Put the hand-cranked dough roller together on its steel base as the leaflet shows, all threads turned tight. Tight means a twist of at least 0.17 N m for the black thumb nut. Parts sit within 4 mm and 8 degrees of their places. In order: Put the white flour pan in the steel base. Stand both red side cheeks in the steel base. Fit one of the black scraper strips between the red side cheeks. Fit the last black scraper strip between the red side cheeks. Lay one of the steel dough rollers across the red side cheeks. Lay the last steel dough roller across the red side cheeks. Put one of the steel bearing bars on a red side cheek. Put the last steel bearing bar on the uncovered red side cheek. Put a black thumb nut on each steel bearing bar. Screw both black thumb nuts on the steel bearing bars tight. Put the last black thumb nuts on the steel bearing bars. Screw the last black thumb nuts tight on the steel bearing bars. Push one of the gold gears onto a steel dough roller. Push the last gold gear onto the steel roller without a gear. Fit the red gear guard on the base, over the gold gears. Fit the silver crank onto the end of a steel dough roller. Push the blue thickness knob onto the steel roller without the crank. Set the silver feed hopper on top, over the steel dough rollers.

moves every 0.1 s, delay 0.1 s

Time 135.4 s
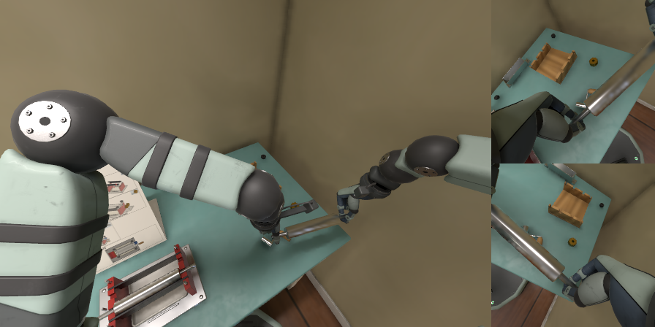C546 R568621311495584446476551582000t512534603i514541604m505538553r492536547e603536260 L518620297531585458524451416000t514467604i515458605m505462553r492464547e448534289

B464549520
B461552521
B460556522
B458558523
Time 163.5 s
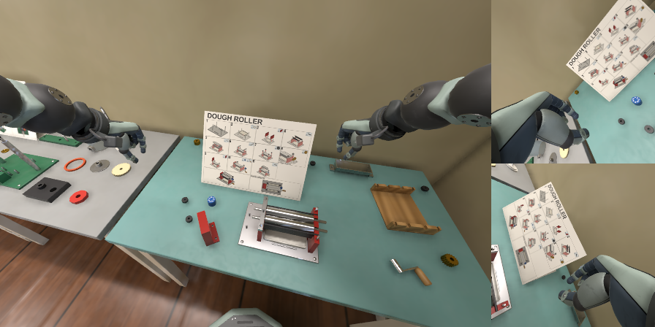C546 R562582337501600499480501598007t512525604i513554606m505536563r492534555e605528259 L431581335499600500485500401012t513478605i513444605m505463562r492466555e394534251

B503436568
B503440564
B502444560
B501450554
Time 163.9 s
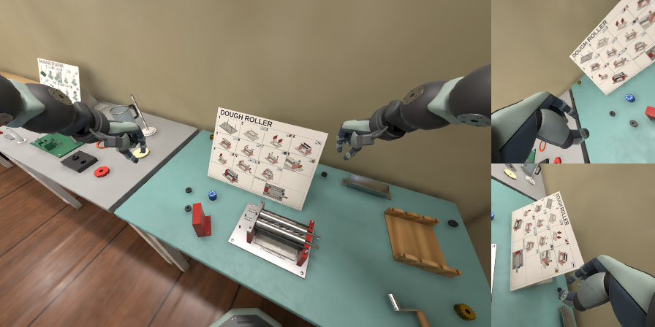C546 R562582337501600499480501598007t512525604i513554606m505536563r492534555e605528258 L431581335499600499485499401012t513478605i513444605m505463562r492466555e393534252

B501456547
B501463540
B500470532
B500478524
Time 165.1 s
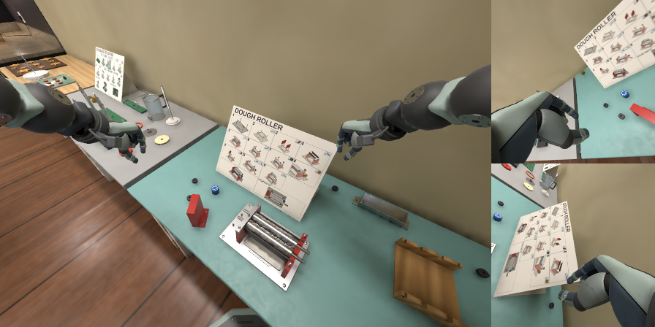C546 R562582337501600499480501598007t512525604i513554606m505536563r492534555e604528255 L431582334500600499485499401012t513478605i513444605m505463562r492466555e392534254

R510511501504508512500t500495500i500505500e525529501
R518521504505513521500e540553500
R525530508505517527500e544571497
R531540517504518529500i500502500e536575496
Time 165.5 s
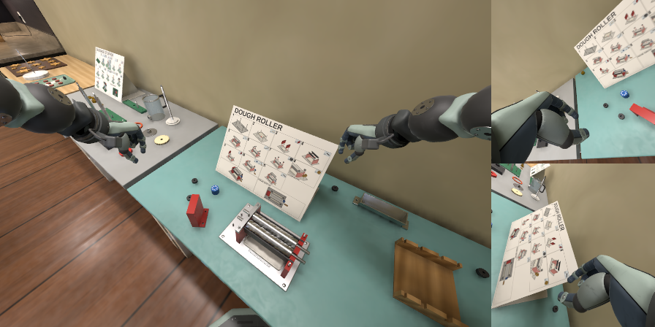C546 R566588339481598505494494600013t512521604i513557606m505536563r492534555e618548255 L431582334500600499485499401012t513478605i513444605m505463562r492466555e392534254

R531546524503516527500
R526547530502513522500
R521545533501511518500
R519544535501509516500
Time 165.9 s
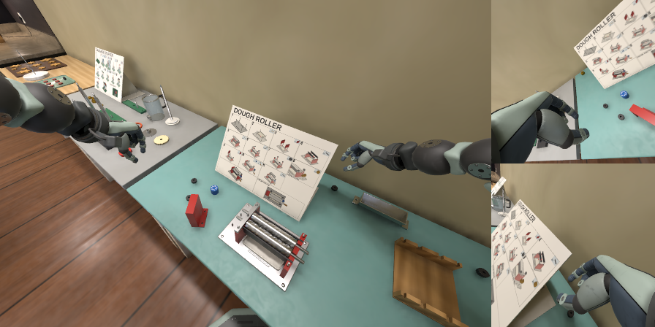C546 R576606350450585516519493598015t512520604i513559606m505536563r492534555e623566255 L431581334499600499485499401012t513478605i513444605m505463562r492466555e391534254

R519544536500507515500
R520546536500507515500
R517545535500506514500
R509543532500504511500
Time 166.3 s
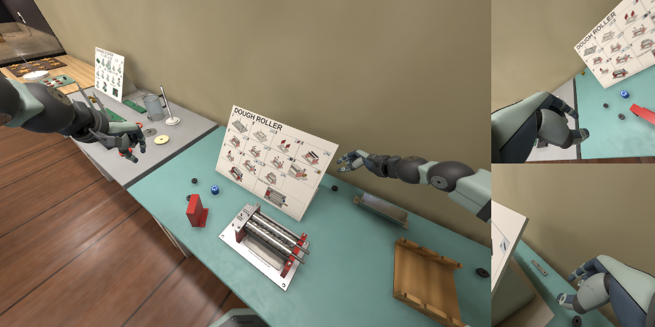C546 R585625365435573522531499595015t512520604i513559606m505536563r492534555e620569266 L431581334499600499485499401012t513478605i513444605m505463562r492466555e391534253

R499540529500502507500
R490538526501501504500
R484536523
R481529521
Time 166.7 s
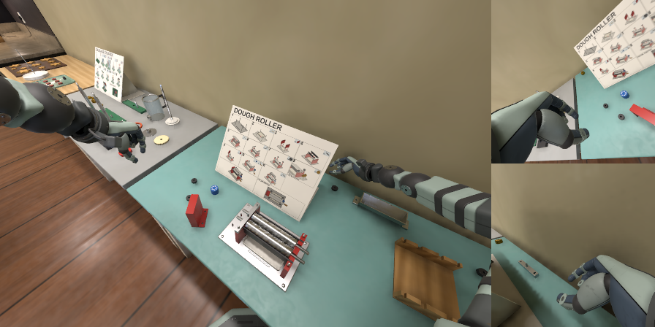C546 R585642376429566523534503594015t512520604i513559606m505536563r492534555e612577280 L431581334499600499485499401012t513478605i513444605m505463562r492466555e391534253

R479522519
R479513518500501500500
R478508516
R479505514
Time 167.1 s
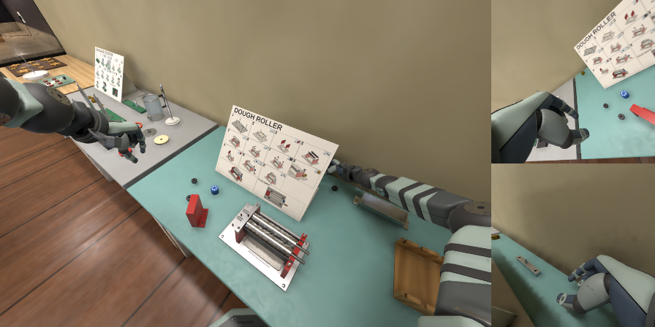C546 R577650385429566524534503594015t512520604i513559606m505536563r492534555e604582289 L431581334499600499485499401012t513478605i513444605m505463562r492466555e391534253

R482504512
R489502507
R495500502
hold
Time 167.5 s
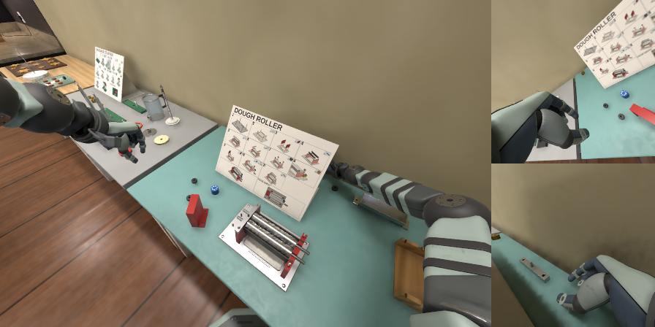C546 R571652389429566524534503594015t512520604i513559606m505536563r492534555e601584292 L431581334500600499485499401012t513478605i513444605m505463562r492466555e391534253

hold
R500499499
hold
hold
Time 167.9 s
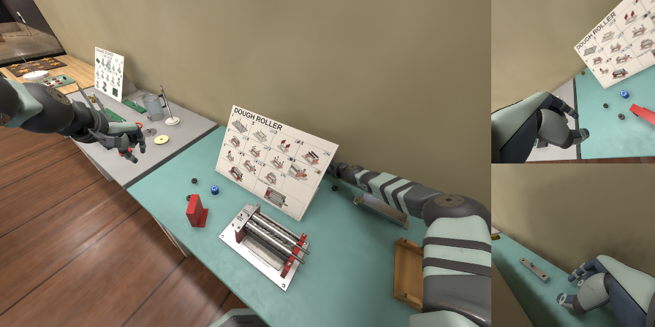C546 R571652389429566524534503594015t512520604i513559606m505536563r492534555e600584293 L431581334500600499485499401012t513478605i513444605m505463562r492466555e391534253

hold
R494501502
R488503506
R483504509
R482504510
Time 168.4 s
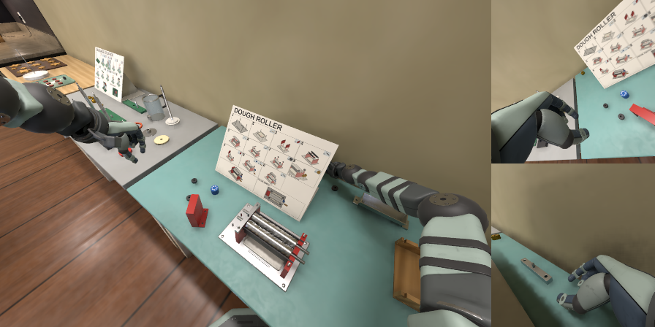C546 R568653391429566524534503594015t512520604i513559606m505536563r492534555e597585295 L431581334499600499485499401012t513478605i513444605m505463562r492466555e391534253

R482504510501500500500
R485504508
R488503506
R491502505
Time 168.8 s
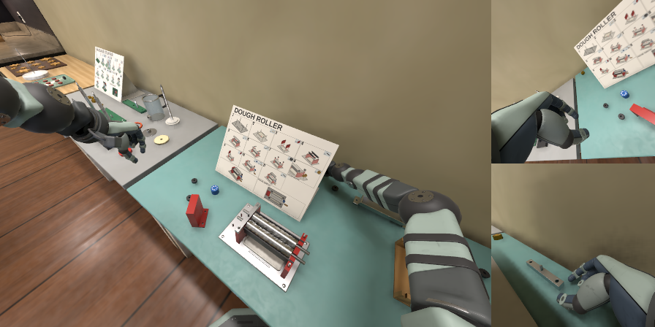C546 R561655395429566524534502594015t512520604i513559606m505536563r492534555e592588298 L431581334499600499485499401012t513478605i513444605m505463562r492466555e391534253

R491502505
R492502504
hold
R499500500
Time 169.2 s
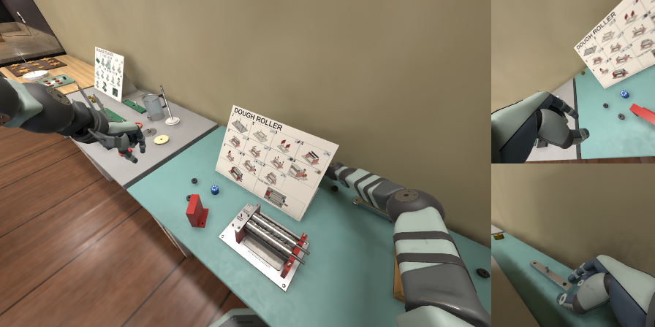C546 R558657397429566524534502594015t512520604i513559606m505536563r492534555e588590300 L431581334500600499485499401012t513478605i513444605m505463562r492466555e391534253

Rt500499500
hold
Rt500502500i500498500
Rt500505500i500494500
R499499499
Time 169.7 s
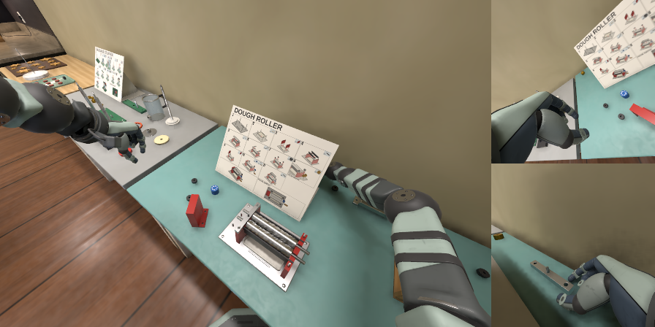C546 R558657398429566524534502594014t512520604i513558606m505536563r492534555e588590300 L431581334500600499485499401012t513478605i513444605m505463562r492466555e391534253

Rt500504500i500494500
Rt500504500i500494500
Ri500494500
Rt500504500i500498499
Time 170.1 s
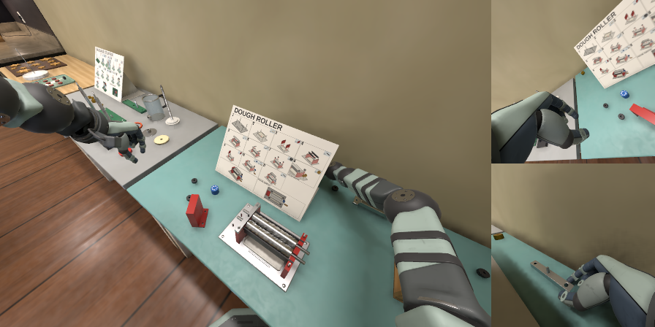C546 R558657398429566524534502594006t513525604i513552606m505536563r492534555e588590300 L431581334500600499485499401012t513478605i513444605m505463562r492466555e391534253

R500499498t500502499i501495498
R501499498t500506498i501491497m500500498r500500499
R505498496t501507498i502490497m500500497r500500497
R509497492t500505499i501494499
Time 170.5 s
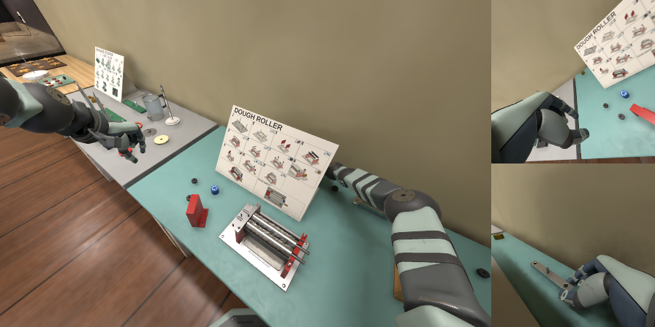C546 R558657397429566524534502594004t513526604i513549605m505536561r492534555e589590300 L431581334500600499485499401012t513478605i513444605m505463562r492466555e391534253

R515496488m500500497
R520497485m500500497r500500498
R524498483r500500498
R524499481
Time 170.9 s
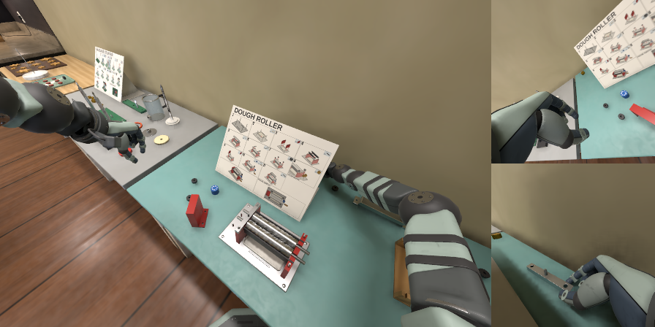C546 R566656392429566524534502594004t512526604i513550606m505537558r492534552e596587296 L431581334500600499485499401012t513478605i513444605m505463562r492466555e391534253

R525499481t501506498i501493497m500501498r500501498
R524498482t501507498i501492497
R524498482t501508498i501492497m500500498r500501498
R524499482t502510497i502491497m500500498r500501498
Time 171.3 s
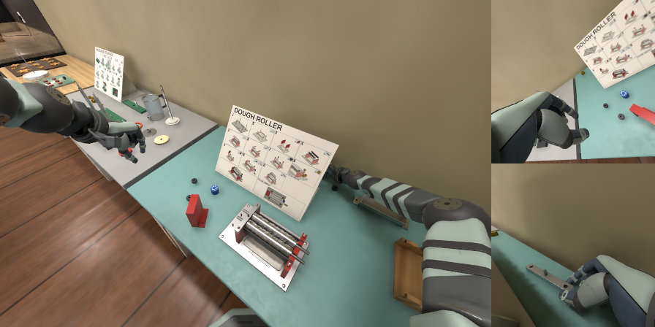C546 R576656385429566524534502594005t512526604i513549605m505537556r492535550e603585290 L431581334500600499485499401012t513478605i513444605m505463562r492466555e391534253

R525500482t502511497i502490497m500500498
R524499482m500500498r500501498
R522498483i501489496m500501498e512501487
R518499486e510503488
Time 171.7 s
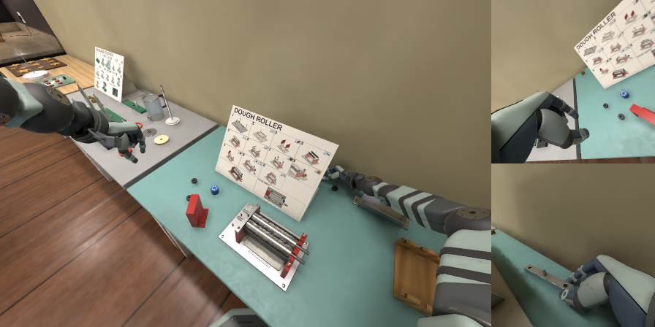C546 R586656378429566525534502594004t513527604i514549606m506537554r492536547e609585284 L431581334499600499485499401012t513478605i513444605m505463562r492466555e391534253

R510499491
R503498496
hold
hold
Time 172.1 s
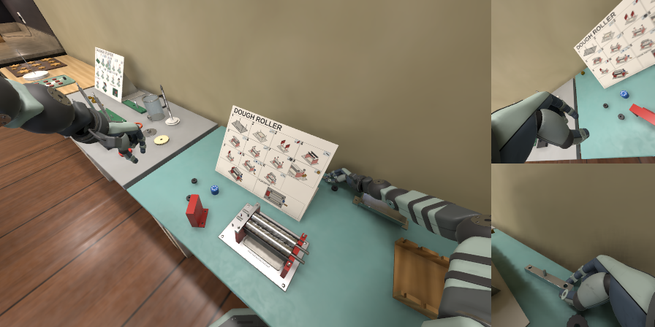C546 R589656376429566524534502594004t513527604i513549605m506538553r492536547e611585282 L431582334499600499485499401012t513478605i513444605m505463562r492466555e391534253

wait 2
R500499499
Rt501508498i501492498
Rt500503499i500497499
Rt500499500i500501500
